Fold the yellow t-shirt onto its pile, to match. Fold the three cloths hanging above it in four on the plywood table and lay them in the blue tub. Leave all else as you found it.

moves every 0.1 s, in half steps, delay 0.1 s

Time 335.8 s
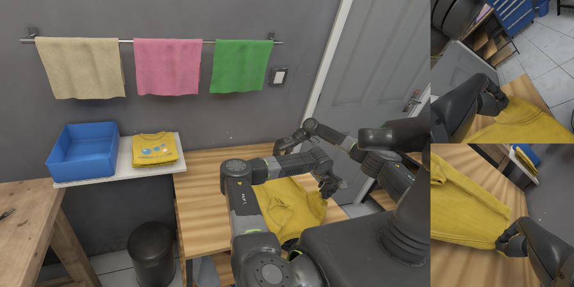C536 R591673461496600503400496495000t516541625i523547625m508550627r488547622l472549609e653619396 L621665399500600499406500465000t513459624i521454624m505450626r488453622l472451609e523619369

hold
hold
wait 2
R497496495 L492492497
R495494495 L487486496
R491490494 L479480492
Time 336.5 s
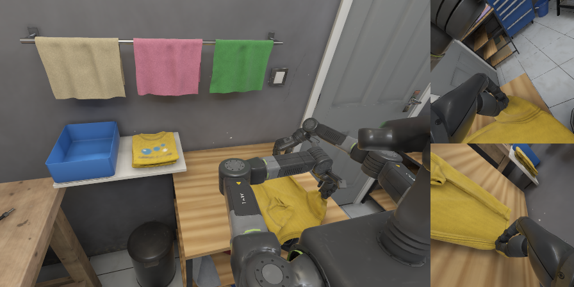C536 R591673460496600503400496496000t516541625i523547625m508550627r488547622l472549609e653619396 L620664399500600499406500465000t513459624i521454624m505450626r488453622l472451609e521618369

R489488494502500500500 L474478489
R489490494 L469476490
R489492494 L467478490
R487492494502500500500 L467482490
R487492494 L465488490
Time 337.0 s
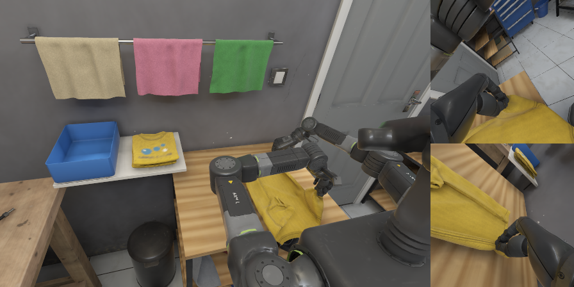C536 R588671460496600504400496496000t516541625i523547625m508550627r488547622l472549609e653618396 L613659397500600500406500465000t513459624i521454624m505450626r488453622l472451609e516616369

R489496494 L463492489
R487498494502500500500 L461496489
R487498494 L462500487
R489498494502500498500 L464500487e465496490
R489498494 L464500487
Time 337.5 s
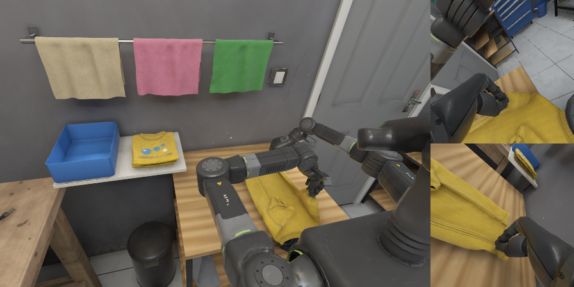C536 R585671459496600505400496496000t516541625i523547625m508550627r488547622l472549609e653618396 L603658394500600500406500465000t513459624i521454624m505450626r488453622l472451609e506616367

R487498494502500500500 L463500489
R487500494 L463502489
R487502494 L463502489
R487502494 L463506489
R489504496 L468512488
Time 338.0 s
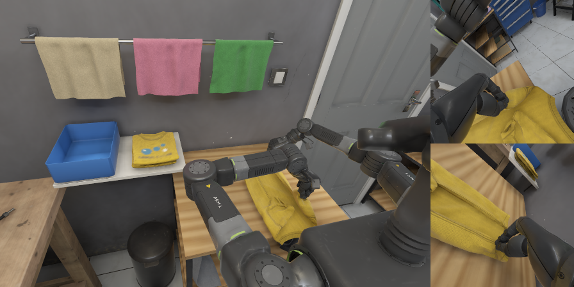C536 R582671458496600506400496495000t516541625i523547625m508550627r488547622l472549609e652619396 L593659392500600500406500465000t513459624i521454624m505450626r488453622l472451609e496617362

R489506496 L470518488
R489506494 L473522491
R491506494 L475526493
R492508497 L477526492
R492508497 L481522492
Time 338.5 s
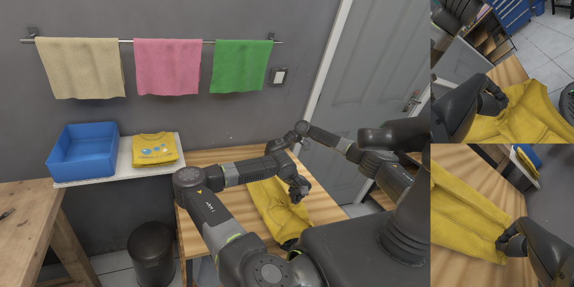C536 R580674457496600506400496495000t516541625i523547625m508550627r488547622l472549609e650620396 L586666390500600499406500465000t513459624i521454624m505450626r488453622l472451609e489621359

R494504497 L487516494
hold
L498500498
hold
R499498496
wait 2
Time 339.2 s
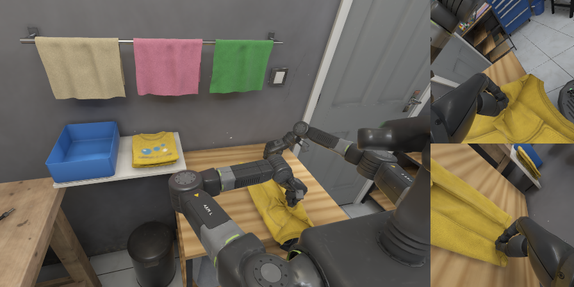C536 R579675457496600506400496495000t516541625i523547625m508550627r488547622l472549609e649620396 L585668390500600499406500465000t513459624i521454624m505450626r488453622l472451609e488622357

R500498498
hold
L498498498
R496498497 L494500497
R494498497 L491502494
R493498495e494494501 L487502494
R491500494 L485504495
R491500496 L483506495
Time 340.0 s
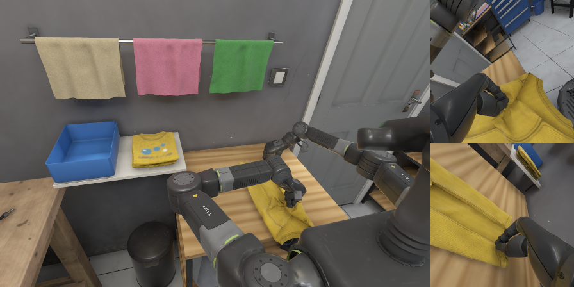C536 R578675457496600506400496495000t516541625i523547625m508550627r488547622l472549609e649620396 L583669389500600499406500465000t513459624i521454624m505449626r488453622l472451609e486622356

R491502496 L483508493
R491500496 L485506493
R491502494 L485506493
R493502495 L485508493
R493502495 L485508495
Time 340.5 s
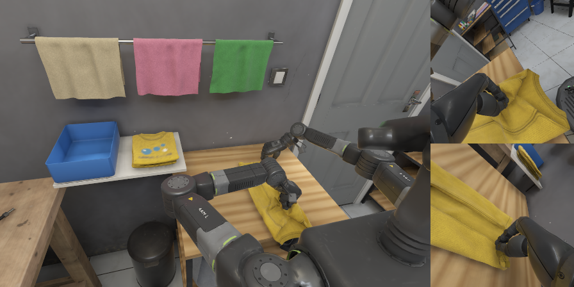C536 R576676456496600506400496496000t516541625i523547625m508550627r488547622l472549609e648620396 L579671388500600499406500465000t513459624i521454624m505449626r488453622l472451609e483623354

R494504497 L487510496
R494504497 L489510496
R494504497 L489510496
R494504497 L489510496
R497504495 L491508494
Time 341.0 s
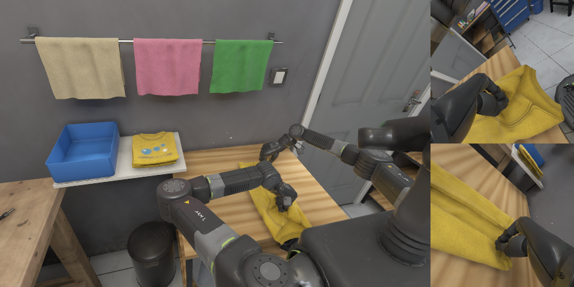C536 R574678456496600506400496496000t516541625i523547625m508550627r488547622l472549609e646621396 L576674387500600499406500465000t513459624i521454624m505449626r488453622l472451609e481625352

R497502495 L495506495
hold
hold
hold
R498496498t503532484m497489494 L496496497t505473487i498514493
R496494497t501522490i497493496m496495496r499506501l499505501 Lt504483492i499505497m499503497r499495501l499495501
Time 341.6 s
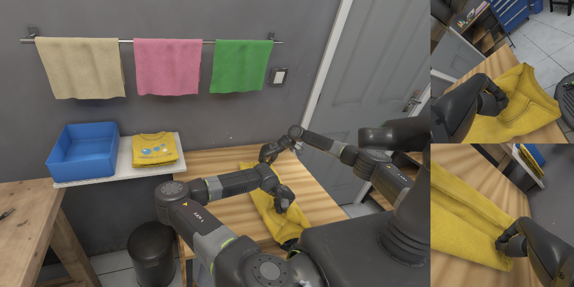C536 R574679456496600506400496495000t516541625i523547625m508550627r488547622l472549609e646622396 L575675387500600499406500465000t513459624i521454624m505449626r488453622l472451609e479626350

R494494497t499499498i499508500m497508499r499513501l498514501 L494496497t502503499i501491501m499490500r499487501l499487501
R494496497t500485499i500520501m498521501r499523502l499522501 L494496497t502515501i501481501m499484500r499477502l500482500e494492499
R494496497t501482500i500518500m500517499r500515499l500516500 L494496497t502519502i501481501m500485500r500484500
R494494497t500483500i499514500m500513499r501509499l501507499 L494496497t501515501i499486500m500489500r501493499l501494499
R495494495t500493500m500504499r501503498l502503499 L494496497t500506500i499493500m500495500r501497498l501494499
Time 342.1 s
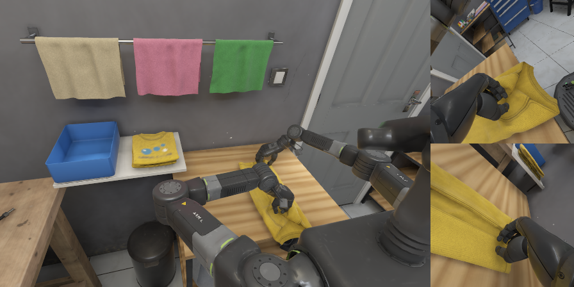C536 R572678456496600506400496495023t515528624i522566625m504567626r487567622l471569610e645622396 L573675386500600499406500465023t515473624i522435625m504434625r487432623l472433610e478625350

R495496495m500501500 L494496497
R496496497 L496496497
R496496497 L496496497l500499500
R494496497 L496496497
R495496495 L496496497
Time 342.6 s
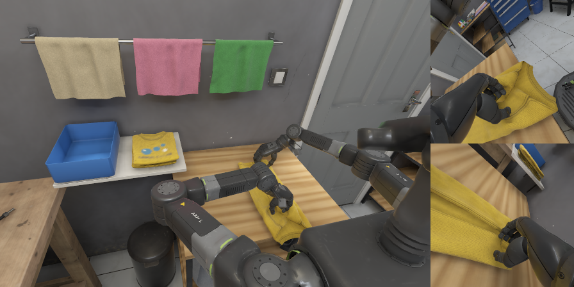C536 R571678455496600506400496495030t515524624i521569625m504570625r488570621l473571609e645621397 L572674386500600499406500465030t515476624i521431625m504430625r488430622l473428609e478624349

L496496497
R500496498
hold
hold
hold
R493498495 L491498496
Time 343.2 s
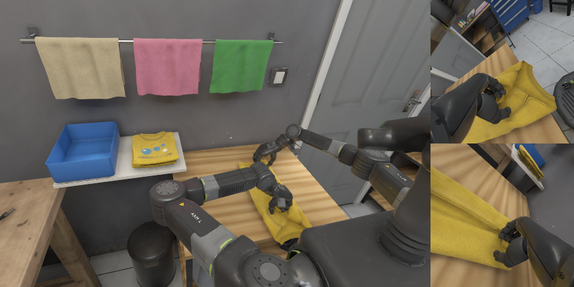C536 R571677455496600506400496495030t515524624i521569625m504570625r488570621l473571609e645621397 L572674386500600499406500465030t515476624i521431625m504430625r488430622l472428609e477624349

R483496493i500500501 L481498492
R475494491 L468496488
R473490491 L460490487500498500500
R483482493500504498500i500501500 L459482491500496500500
R495474493498508498500 L465472494500494500500
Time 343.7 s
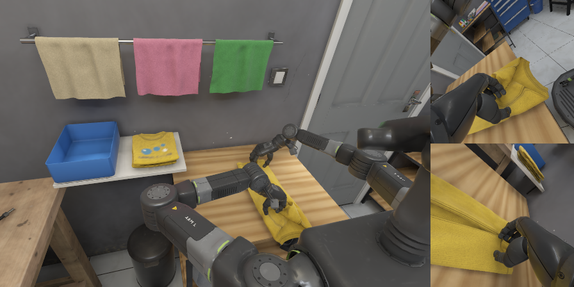C536 R565676454497600506400497496030t515524624i521569626m504570625r488570621l473571609e642620397 L563672384500600499407500464030t515476624i521431625m504430625r488430622l472428609e471623343

R501466494496512499500e512474502 L470464497500488500500
R503460494496516499500 L478460500500484500500
R503456492496518499500 L481458505500480500500
R504456489496520497500i501500500 L482456507500478500500
R509458485496522499500 L483458513500478500500
